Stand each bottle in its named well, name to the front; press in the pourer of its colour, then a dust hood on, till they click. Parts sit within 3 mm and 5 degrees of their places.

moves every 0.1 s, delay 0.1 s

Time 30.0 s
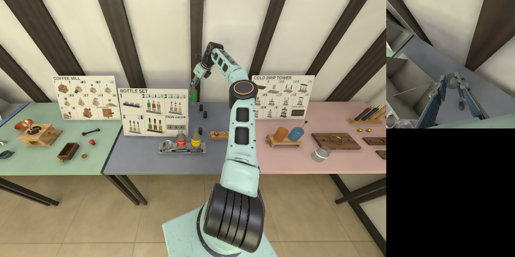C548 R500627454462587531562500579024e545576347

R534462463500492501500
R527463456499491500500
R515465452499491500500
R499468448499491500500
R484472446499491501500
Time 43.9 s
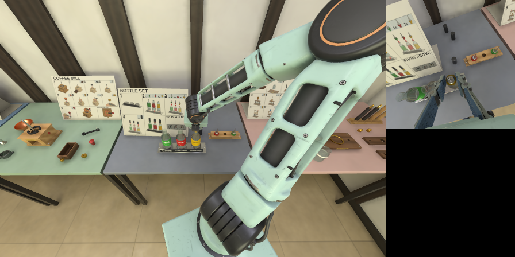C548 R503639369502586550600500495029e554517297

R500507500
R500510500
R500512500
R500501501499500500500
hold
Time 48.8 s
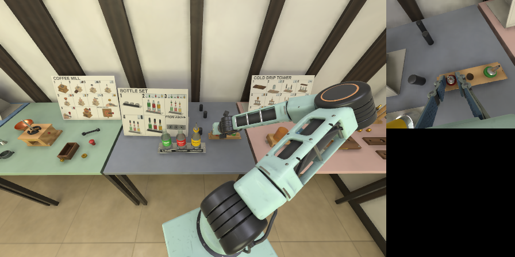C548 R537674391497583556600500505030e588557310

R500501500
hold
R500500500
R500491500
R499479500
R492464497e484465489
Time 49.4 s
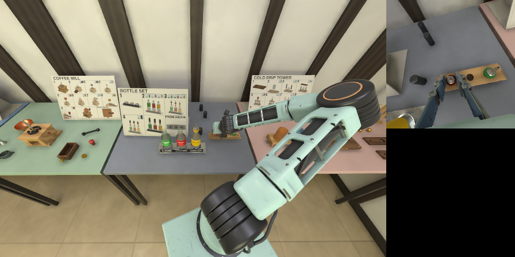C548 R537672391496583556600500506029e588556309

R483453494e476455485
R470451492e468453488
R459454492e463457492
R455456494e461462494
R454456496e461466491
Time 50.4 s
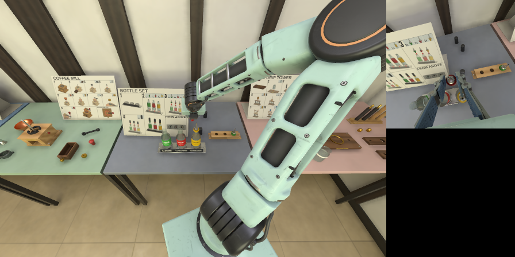C548 R496629379497583556600500505029e554518297

R468504475e481496506
R478507482e488500508
R487508489
R494508494
R498506498
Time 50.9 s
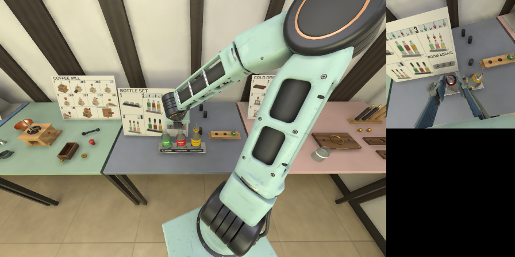C548 R482631368497583556600500506029e545516300

R500505500
R500504501
hold
R500501500
hold
hold
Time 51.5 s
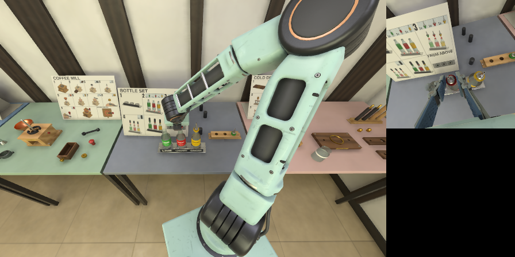C548 R482633368497583556600500506029e545517302

hold
R500501499
R500502499
R500504499
R500505499
R500506500
R500506500
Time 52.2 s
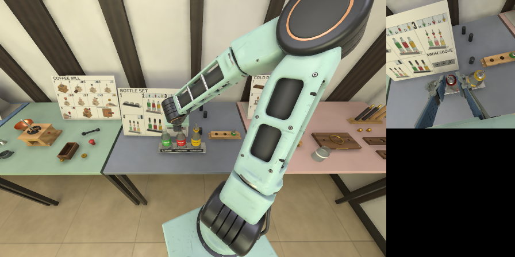C548 R482635368497583556600500506029e544517304

R500506500
R500506500
R500505500
R500505500
R500506499
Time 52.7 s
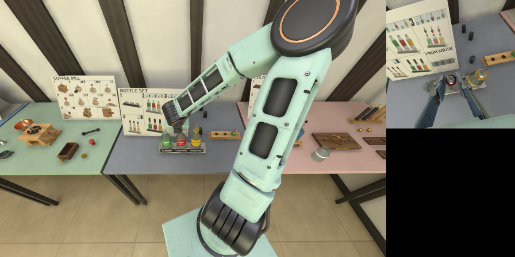C548 R482638368497583556600500506029e544519307

R500506500
R500508500
R500510500
R500513500
R500500501499500500500
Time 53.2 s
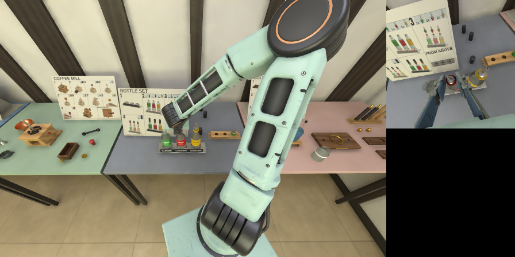C548 R482639369497582557600500506029e544520309

hold
hold
hold
hold
hold
R500500499499500500519
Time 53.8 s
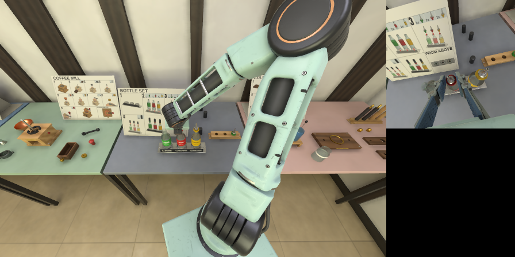C548 R482639368497582557600500506029e544520308

hold
hold
hold
R500498500
R500488500
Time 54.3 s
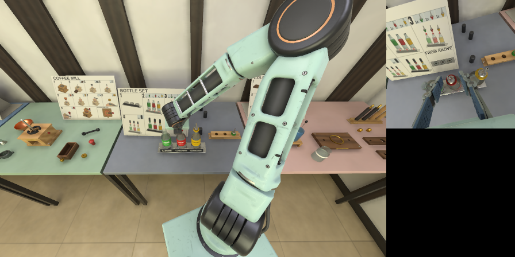C548 R482639368497583556600500506048e544520308

R501475500e500485474
R504462500500501500500e501480460
R508457500e505482455
R517464500500502500500e515490462
R529475502e526499472
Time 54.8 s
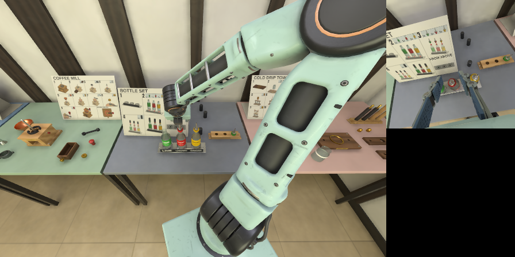C548 R485622368497583556600500505048e545512292

R543491507500503500500e533506482
R554504511500504500500
R557513513501503500500
R558517514501503500500
R556519514500504500500
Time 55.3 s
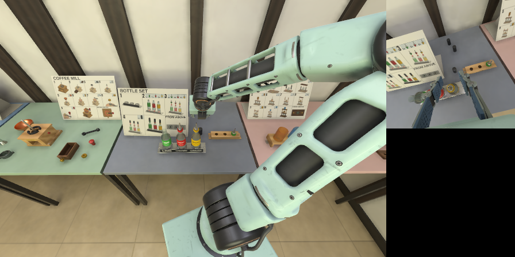C548 R511622373500583556600500499048e561515281

R556522515500504499500e523515500
R555526515501504499500e526518505
R553530514501504500500e527521507
R550533513500504499500e529526509
R548536512500504499500e531531511
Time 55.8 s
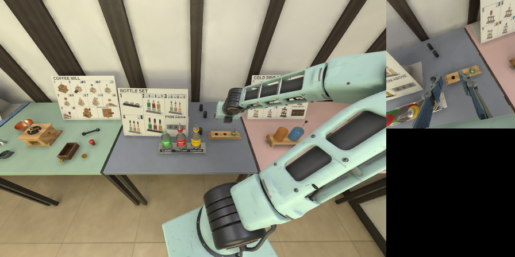C548 R540636381504582557600501493048e575524282

R543539510500503499500e530533511
R537539508500503499500e528535510
R529535507501503500500
R520527505501503500500
R513520503
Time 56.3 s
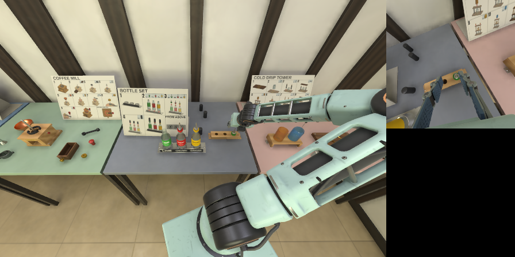C548 R560655386507582557599501487048e591542287

R507513502
R503506501
R500502500
hold
hold
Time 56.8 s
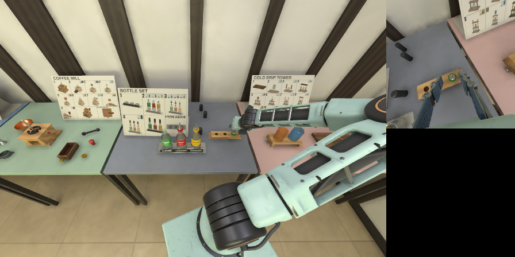C548 R563660387508582557599500486048e595548288

R501507503
R501516506
R501521508
R501522508500501500497
R501520507500502500500
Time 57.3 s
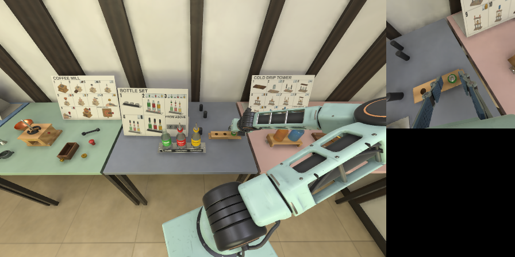C548 R563667389508582556599500486048e597554292

R500517505500502500497
R500512503
R501507502500500500474
R500503501500499500500
R500501500500498500500
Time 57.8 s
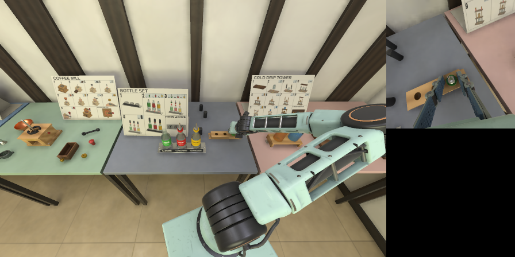C548 R564674392509582556599500484033e599562296

hold
hold
hold
R500488500e498491496
R498475500
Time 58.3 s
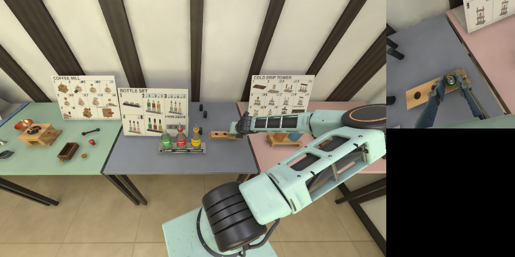C548 R564674391508582556599500486029e599562296

R486465498
R472460497
R457462496e479470506
R447470497
R441475500
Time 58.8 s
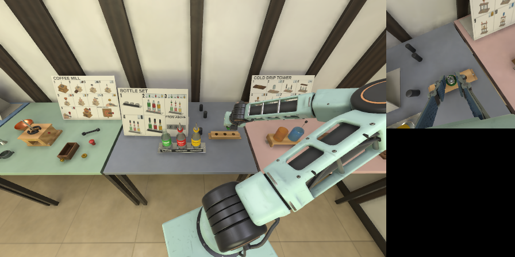C548 R550655390508582556599500486029e591547295

R439477502e473486526
R440478504e472490527
R441477505e469490527
R441476504e467489525
R441476502e466490524
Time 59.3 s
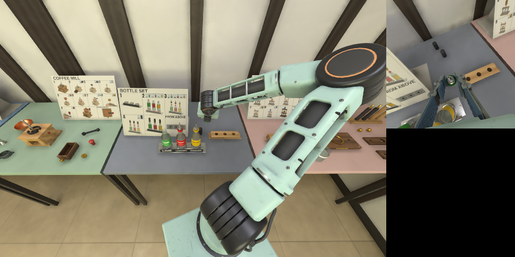C548 R517642391508582556599500486029e575539308

R441477497e465491521
R441479491e464492518
R441481484e462492516
R444486477e462492514
R447492471e462494513
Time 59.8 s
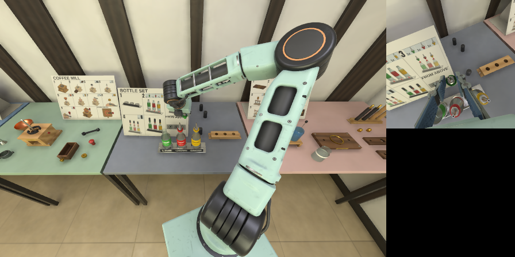C548 R485630386508582556599500486029e555533319

R451497467e463496512
R461501470e468499510
R470504474
R481506483
R489506489
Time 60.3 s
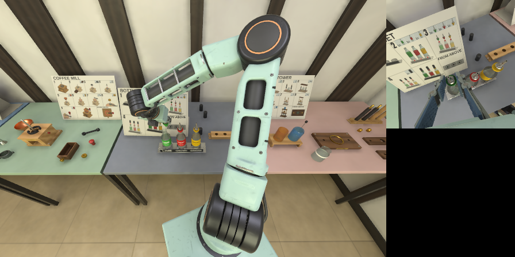C548 R463630370508582557599500486029e536531325

R495507495
R499507498
R500505500
R500503500
hold
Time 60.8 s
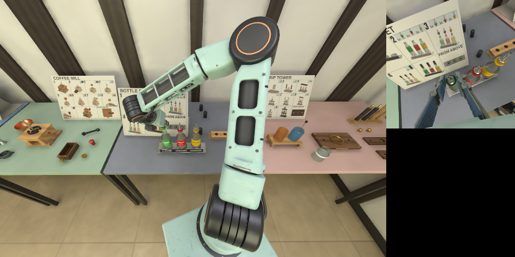C548 R461633368508582557599500486029e532533327

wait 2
R500501500
R500503500
R500505500
R500506500
R500506500
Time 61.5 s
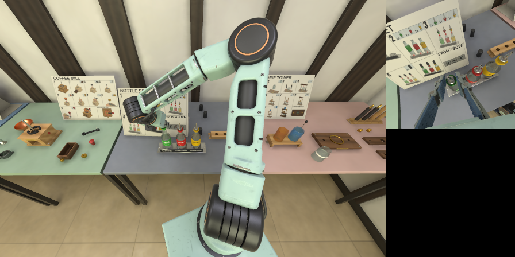C548 R461634368508582557599500486029e532533328

R500505500
R500505500
R500506500
R500506500
R500506500e500505505
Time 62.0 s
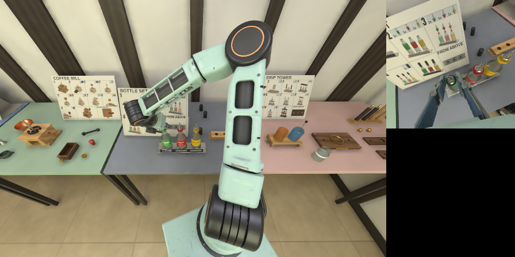C548 R461637368508582557599500486029e531535329

R500505500e500506505
R500506500
R500508500
R500510500
R500513500
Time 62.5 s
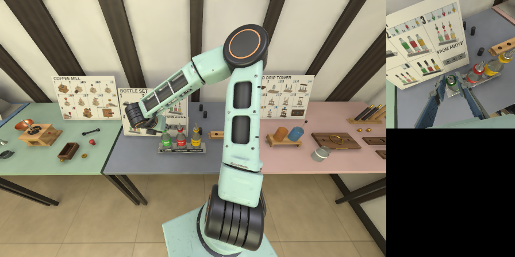C548 R461639368508581558599500486029e530536331

R500515500
R500501501499500500500
hold
hold
hold
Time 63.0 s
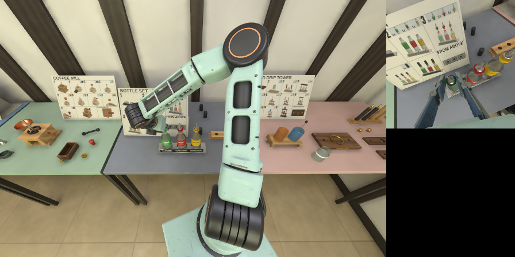C548 R461639368508581557599500486029e530536330

hold
hold
R500501500499500500519
hold
hold
R500501499499500500500
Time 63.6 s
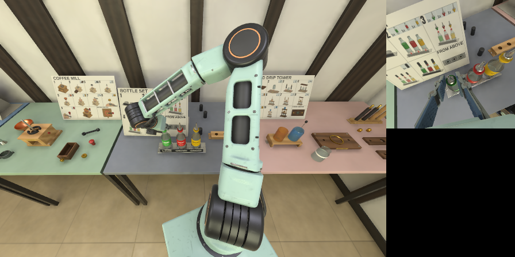C548 R461639368508582557599500486029e530536330

hold
hold
hold
hold
R500496500
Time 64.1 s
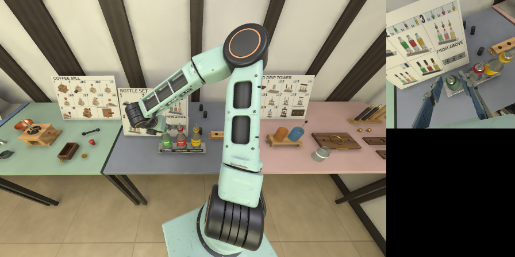C548 R461639368508582557599500486048e530536330

R501485500
R502472502e511488488
R505459507500499500500e518484482
R512456515e524484478
R522466523500499500500e529490481
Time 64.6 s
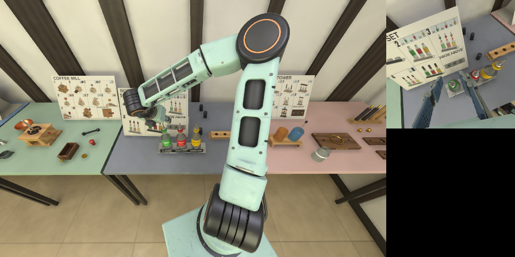C548 R462625370507582557599500487048e535531325

R533482531501498500500e534499486
R543499536501497500500e537506490
R548511535501497500503e538511493
R551517534501498500500e537514494
R551519533501498500500e535516494
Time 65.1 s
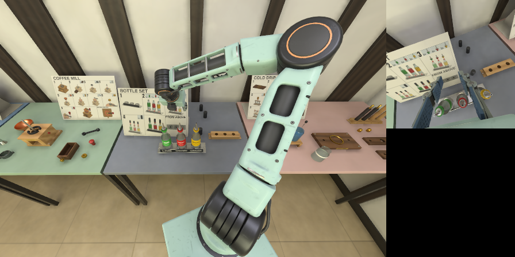C548 R483622387505582557600500491050e554531318

R550520533502497499500e533518494
R547520535502497499500e528520498
R543521540501498500500e523523503
R536523545501498500503e516526511
R526526550501497500500e508531519
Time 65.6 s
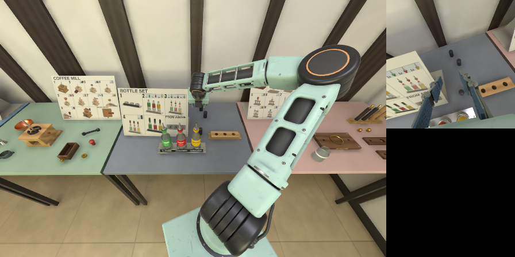C548 R509633408502581559600500496053e570542316

R516529553501497500500e500534526
R508532553502498500500e494537529
R502534550502498500500e488538530
R498537547501497500500e484538529
R496535540e484536525
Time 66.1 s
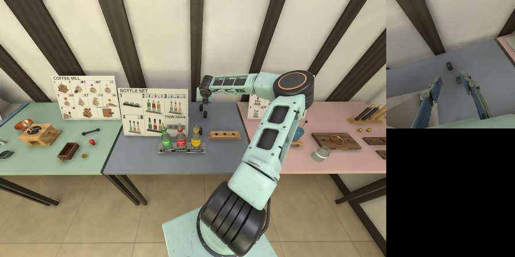C548 R515650436499581559600500501054e570561330

R496531531502498500500e486532520
R496526522e488525514
R497518514e491517509
R497511508501499500500
hold
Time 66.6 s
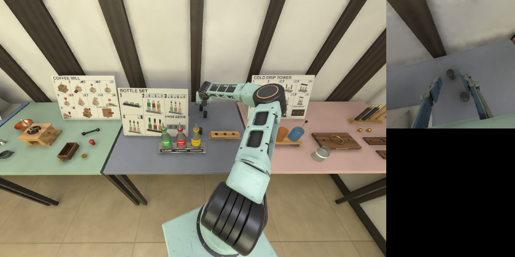C548 R514664449498580560600500504054e563576339

R499501500
hold
hold
R499508506
R499516512500501500495
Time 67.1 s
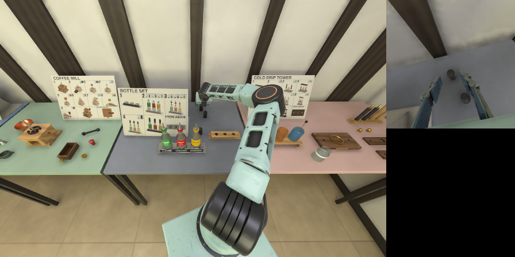C548 R514665450497579561600500504054e563577340

R499520513500502500500
R499517511500502500488
R499513508
R500509506501500500472
R501505503501499500500
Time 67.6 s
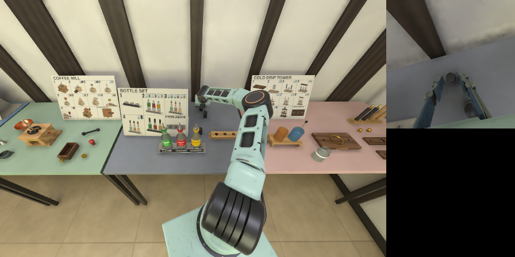C548 R513674456499580560600500502042e557585344

R501502501500498500500
R500500500
hold
hold
R500488498
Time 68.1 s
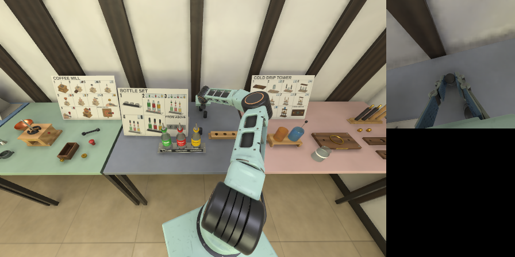C548 R513675456497580561600500504026e557586344

R500475495
R499463483500498500500e515472489
R496457470500496500500e523464481
R496458458500494500500e527461475
R495463450499493500500e528462470
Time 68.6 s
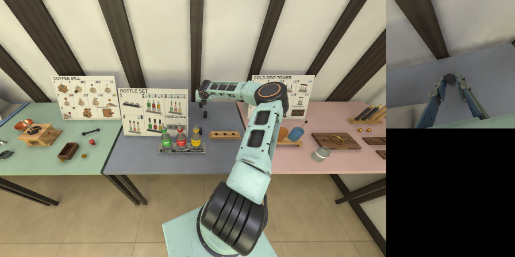C548 R512658447495579561600500508026e563574339

R495468445499492500500e526463467
R493473442499492500500e523465465
R490475441499492500500e519467465
R487476442498493500500e514469466
R480474445498493500500e507470469
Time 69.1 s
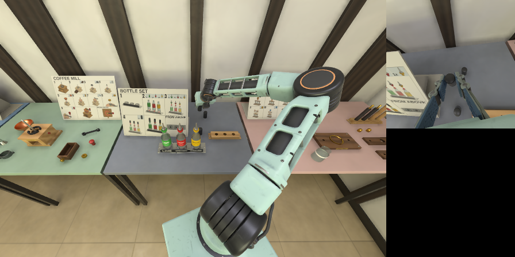C548 R509642416487579560598499522026e577555321

R472473450499492500500e500473475
R461474457499492500500e493475484
R454475463499492501500e486479494
R449477465499492501500e483481498
R448478464499492500500e480483502
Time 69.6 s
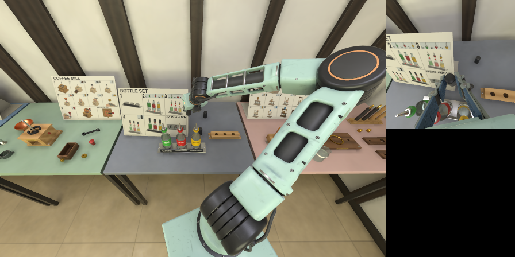C548 R490628391478579557594500535026e576540309

R452482465500493500500e480486503
R454485465500493501500e481487503
R462490468500494501500e484490503
R471493473499495500500e487493503
R481498481499496500500
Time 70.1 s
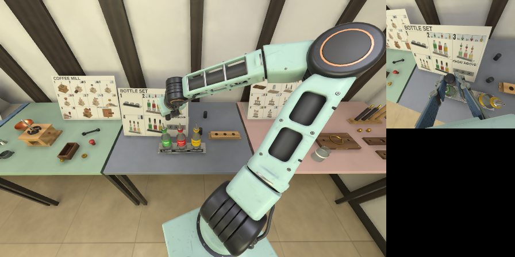C548 R466619373472579554589500546026e565532310

R488501488
R494507494
R498511498500499500500
R500510500
R500507501
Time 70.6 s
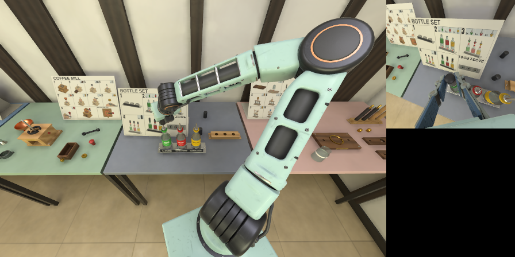C548 R462622368470580553587500549026e561530312

hold
R500501500
hold
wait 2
R499502500
R498504499
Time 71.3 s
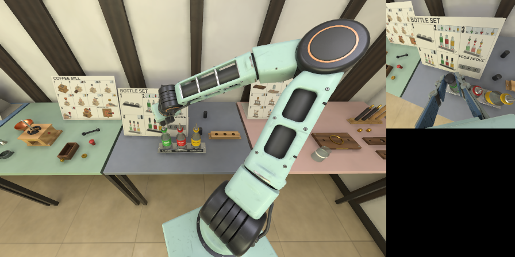C548 R462624368470580553587500549026e561531313

R498506499
R499506500
R500505500
R500505500
R500506500
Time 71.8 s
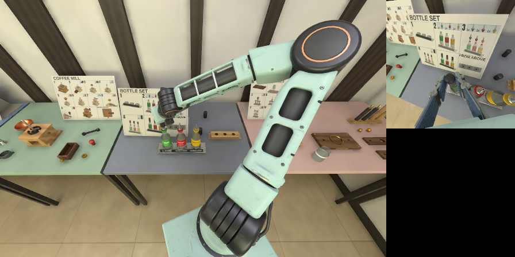C548 R461626368470580553587500549026e559532315

R500506500
R500505500
R500505500
R500506500
R500506500
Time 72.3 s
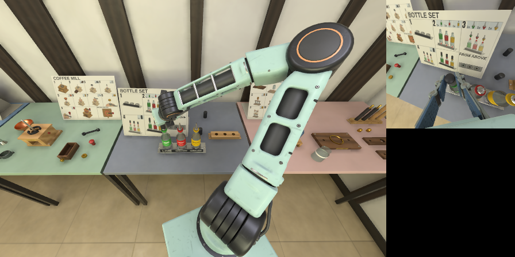C548 R461629368470580553587500549026e559533317

R500505500
R500506500
R500507500
R500507500
R501507499
